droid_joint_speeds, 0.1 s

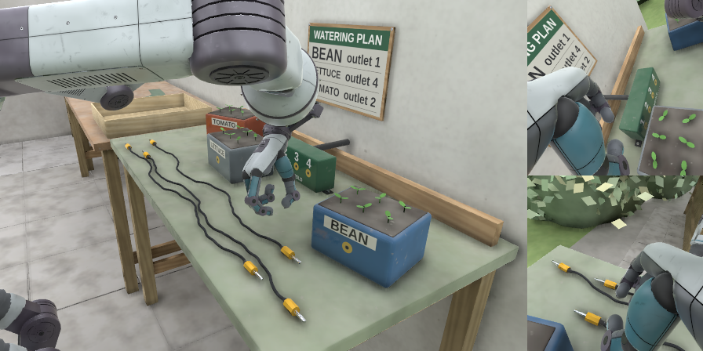R joints 130 42 -122 99 -74 107 52, 620 -339 906, 7 -42 -90, -99 -15 -1, 16, tips 24 33 133, 26 84 135, 8 54 93. L joints 90 33 -31 97 69 -94 -7, 790 147 1113, 2 -1 -100, -63 78 -2, 16, tips 24 -32 133, 26 -84 135, 8 -54 93. Torso joints 424. Base. Camera 226 -945 1306, 47 79 -40, 86 -51 0

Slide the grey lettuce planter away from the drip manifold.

[-0.11, -0.02, -0.03, -0.13, 0.13, -0.09, 0.14, 0.87, 0.000, 0.000, 0.000, 0.000, 0.000, 0.000, 0.000, 0.000, 0.000, -0.16, -0.06, -0.02, -0.07, 0.35, 0.03, -0.69, 0.87, 0.000, 0.000, 0.000, 0.000, 0.000, 0.000, 0.000, 0.000, 0.000, 0.015, 0.000, 0.000, 0.00]
